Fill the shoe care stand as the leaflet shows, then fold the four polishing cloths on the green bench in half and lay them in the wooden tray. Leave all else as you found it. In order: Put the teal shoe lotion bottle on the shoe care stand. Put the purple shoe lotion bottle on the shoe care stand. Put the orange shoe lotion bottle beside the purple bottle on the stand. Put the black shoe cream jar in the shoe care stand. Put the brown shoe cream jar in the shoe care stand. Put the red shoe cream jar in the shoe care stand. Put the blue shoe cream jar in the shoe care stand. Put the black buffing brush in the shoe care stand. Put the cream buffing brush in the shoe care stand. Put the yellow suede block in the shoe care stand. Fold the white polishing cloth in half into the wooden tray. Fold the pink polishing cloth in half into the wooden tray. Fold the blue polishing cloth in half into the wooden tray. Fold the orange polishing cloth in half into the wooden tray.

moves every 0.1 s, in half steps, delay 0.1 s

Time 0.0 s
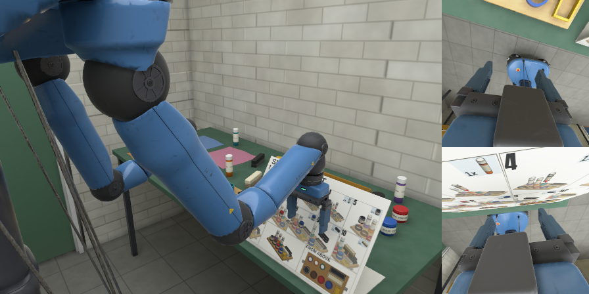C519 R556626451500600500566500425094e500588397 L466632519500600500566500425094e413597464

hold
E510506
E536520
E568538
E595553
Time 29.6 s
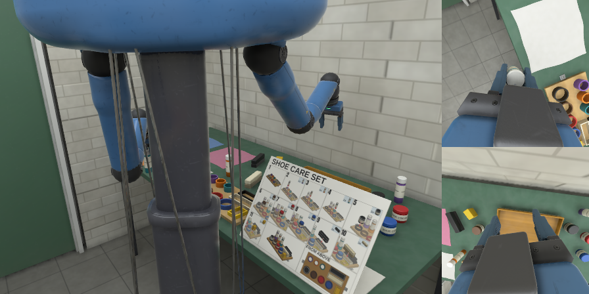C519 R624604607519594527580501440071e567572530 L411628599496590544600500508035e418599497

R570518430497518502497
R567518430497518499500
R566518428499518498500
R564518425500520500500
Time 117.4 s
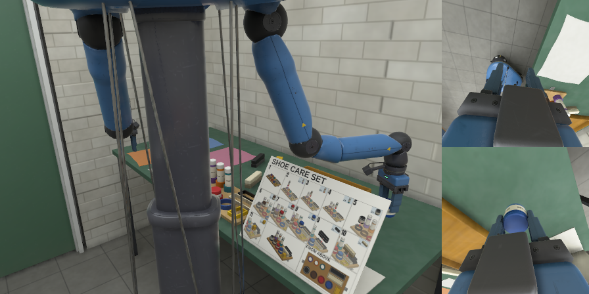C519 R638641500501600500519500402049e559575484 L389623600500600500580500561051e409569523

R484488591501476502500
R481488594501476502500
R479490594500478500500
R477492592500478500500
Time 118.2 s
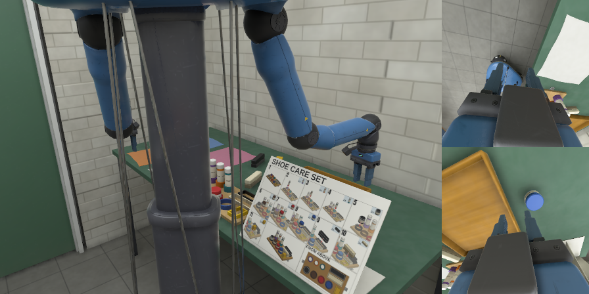C519 R630637534500600500547500412039e560573495 L389623600500600500580500561051e409569523

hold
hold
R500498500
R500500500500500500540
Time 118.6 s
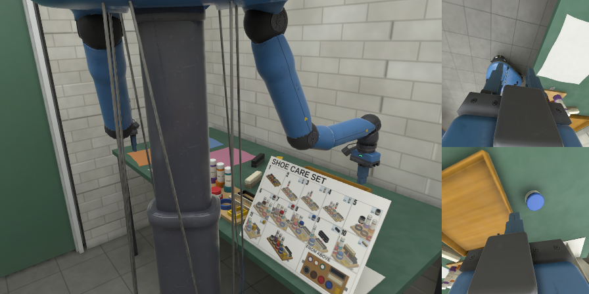C519 R630637534500600501547501412000e560573495 L389623600500600500580500561051e409569523

R502504496500500500540
R507508489500502500540
R511512479500504500540
R512518471500506500540
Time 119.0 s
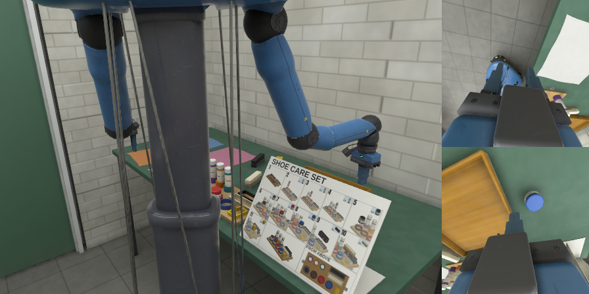C519 R631638533500600501546501411006e560573495 L389623600500600500580500561051e409569523

R515522467500508500540
R515524464500508500538
R516522469499508498500
R514520470499508498500
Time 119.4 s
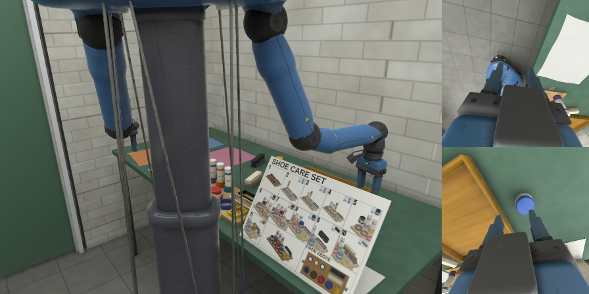C519 R634643525500600501541501409071e562573492 L389623600500600500580500561051e409569523

R511514476
R507508484500502500500
R503504493500502500500
hold
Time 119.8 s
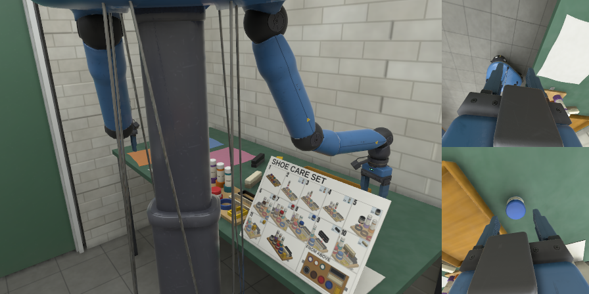C519 R636646521500600500538500407073e563573491 L389623600500600500580500561051e409569523

hold
R500506500
R500516500500500500497
R502524499500500500497
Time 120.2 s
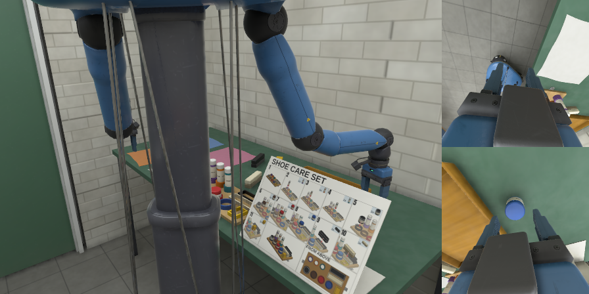C519 R636647521500600500538500407073e563573492 L389623600500600500580500561051e409569523

R502528499
R499530498
R499530498
R500528500
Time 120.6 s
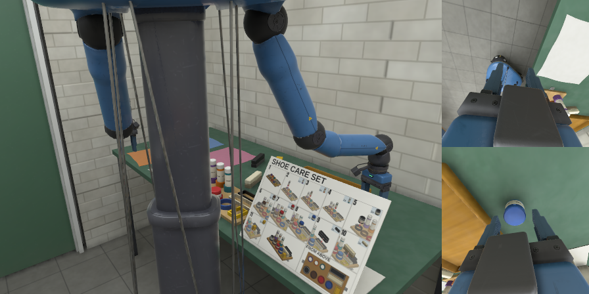C519 R636654521500600500538500407070e565572492 L389623600500600500580500561051e409569523

R500526500
R500522500
R499516498500500500497
R500508500
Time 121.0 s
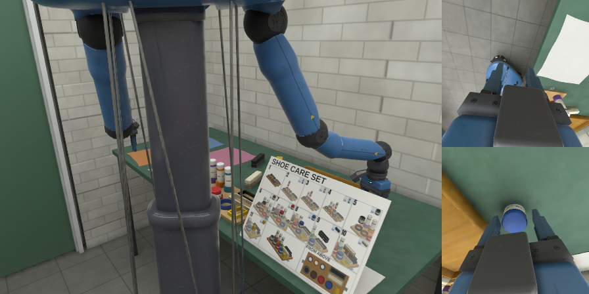C519 R636659521500600500538500407070e567571493 L389623600500600500580500561051e409569523

R500502500
hold
hold
hold
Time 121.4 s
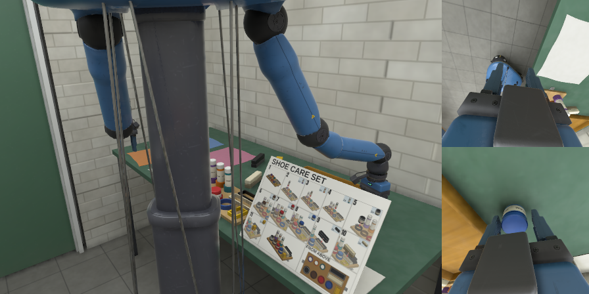C519 R636660521500600500538500407067e568571493 L389623600500600500580500561051e409569523

hold
R500500500500500500460
R500500500500500500460
R500500500500500500460
R500500500500500500490
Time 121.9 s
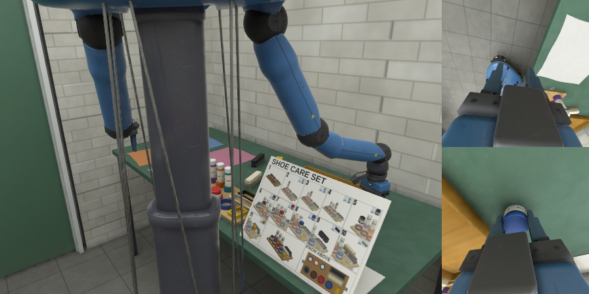C519 R636660521500600500538500407049e568571493 L389623600500600500580500561051e409569523

R500500500500500500490
R500500500500500500490
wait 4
R499488498
R499476498
R500466500
R500458500
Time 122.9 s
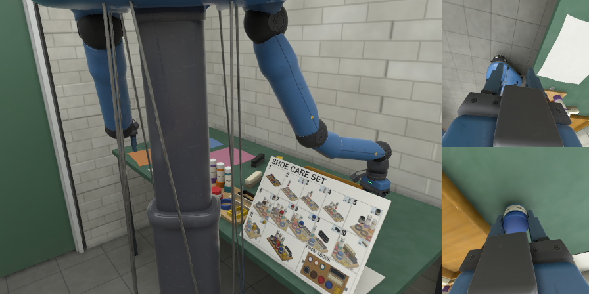C519 R636657521500600500538500407049e565572492 L389623600500600500580500561051e409569523

R500454500
R498456504
R493460511500498500500
R489464524500494500500
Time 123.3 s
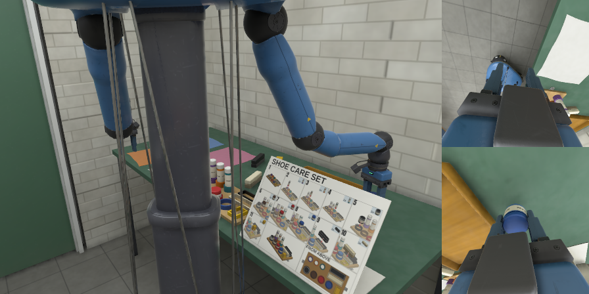C519 R636647521500600500538500407049e563573492 L389623600500600500580500561051e409569523

R479476542500488500500
R470486557500484500500
R464492567500482500500
R464494570501480502500
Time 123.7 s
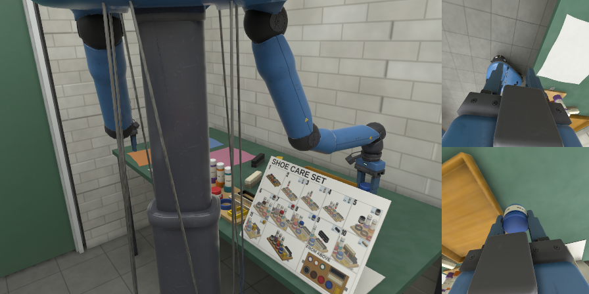C519 R631642532501600500546500411049e560574495 L389623600500600500580500561051e409569523

R464494570501480502500
R463494568500482500500
R459494566500482500500
R456494565501480502500
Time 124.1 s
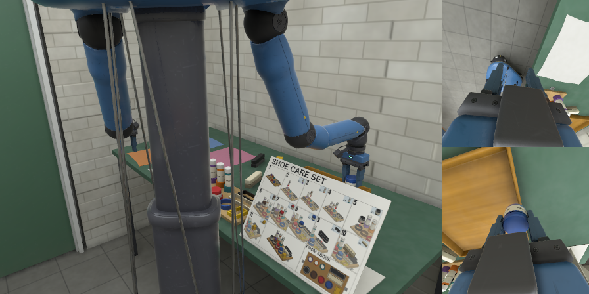C519 R622641547500600500559500419049e558573500 L389623600500600500580500561051e409569523

R452494563501480502500
R450494560500480500500
R445494556500480500500
R441492553500480500500
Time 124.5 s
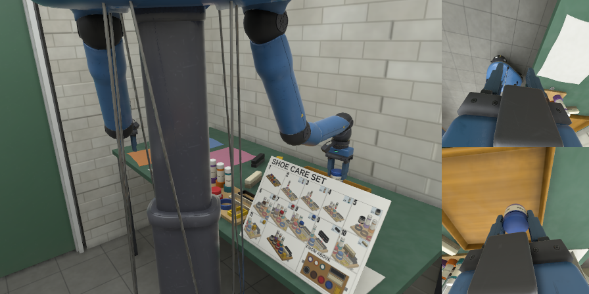C519 R612640561500600500571500429049e555573505 L389623600500600500580500561051e409569523

R438492548500480500500
R436494545501480502500
R434494541501480502500
R432492538500480500500
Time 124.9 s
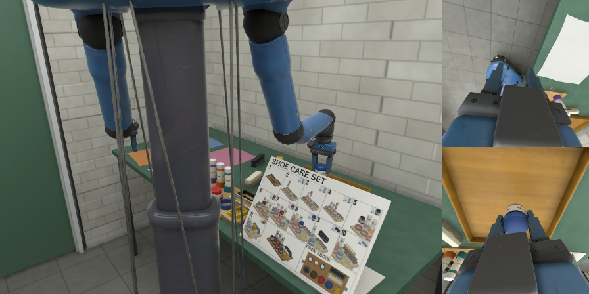C519 R598639572500600500581500441049e550573508 L389623600500600500580500561051e409569523

R430494535500480500500
R428494531501480502500
R425494523501478502500
R422494516500478500500
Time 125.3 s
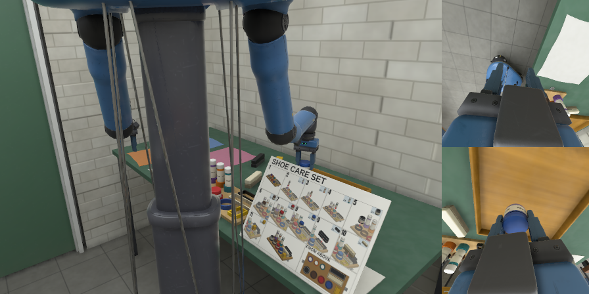C519 R582638579500600500589500454049e544574508 L389623600500600500580500561051e409569523

R423494508500478500500
R423494501501476502500
R423494494501476502500
R424496484500476500500
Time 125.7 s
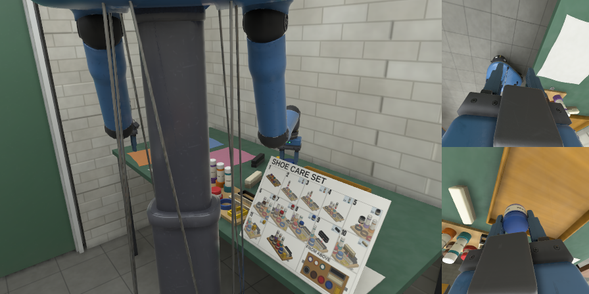C519 R565636581500600500596500471049e537577504 L389623600500600500580500561051e409569523

R426496476500476500500
R427496470501476502500
R428498465501478502500
R432498460498478501500
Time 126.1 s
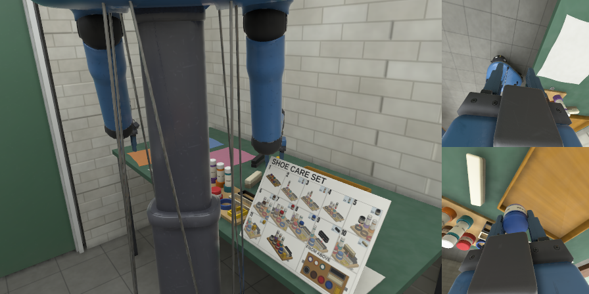C519 R548636575500600501599500489049e531580495 L389623600500600500580500561051e409569523

R434498459498478501500
R433498457500476500500
R435500456500476500500
R436500455498476501500
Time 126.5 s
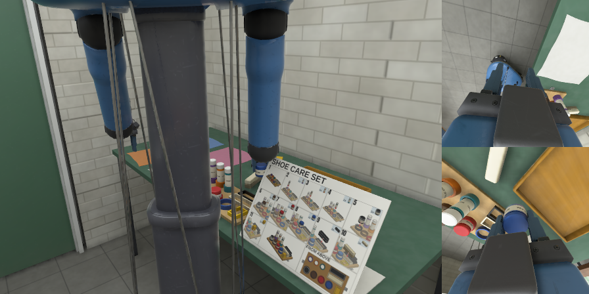C519 R535636567500600500600500504049e528581487 L389623600500600500580500561051e409569523

R436500455499476503500
R435502453501478502500
R437502452500478500500
R437502452498476501500
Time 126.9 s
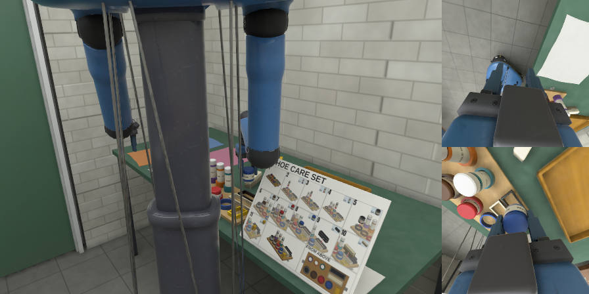C519 R521636557500600500598500522049e528581477 L389623600500600500580500561051e409569523

R439504451499476503500
R439506451501476502500
R445508457500476500500
R452512461498478501500
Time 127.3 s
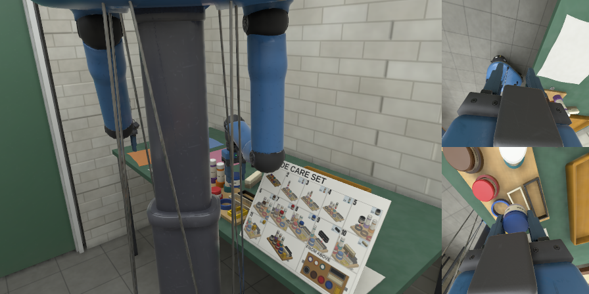C519 R506637545500600501591499542049e531581469 L389623600500600500580500561051e409569523

R467518474499486503500
R480522484501492502500
R492526491
R498530497
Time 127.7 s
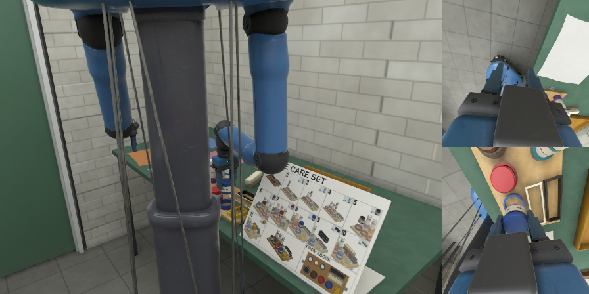C519 R499641540500600501586500551049e532581467 L389623600500600500580500561051e409569523

R499530498
R498528501
R500524500
R500518500
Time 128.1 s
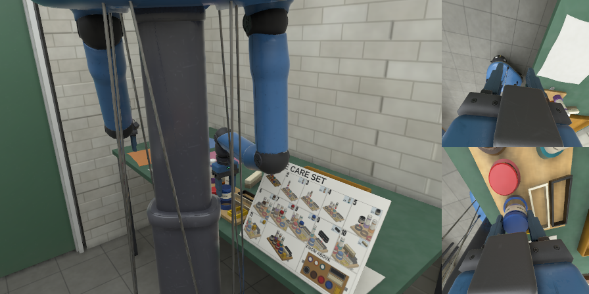C519 R499648540500600500586500551049e532581467 L389623600500600500580500561051e409569523

R500510500
hold
hold
hold
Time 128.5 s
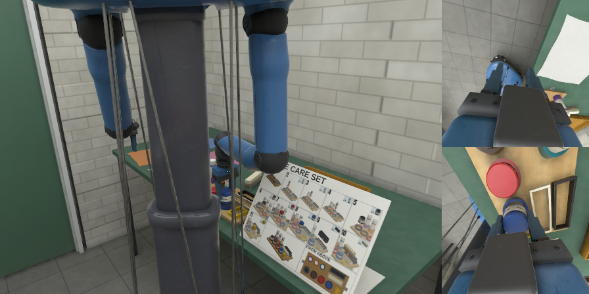C519 R499650540499600501586500551049e532581467 L389623600500600500580500561051e409569523

R501502497
R499506498
R500508500
R500506500
R500506500
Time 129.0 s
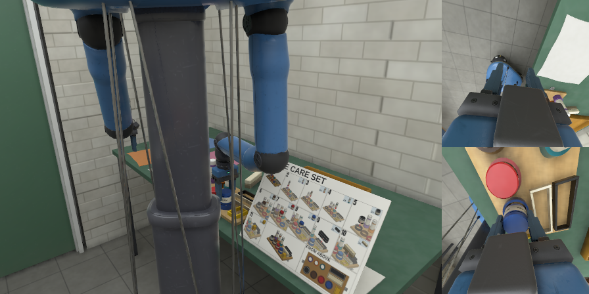C519 R499652540500600501586500551049e532581468 L389623600500600500580500561051e409569523

R500506500
R500504500
hold
hold
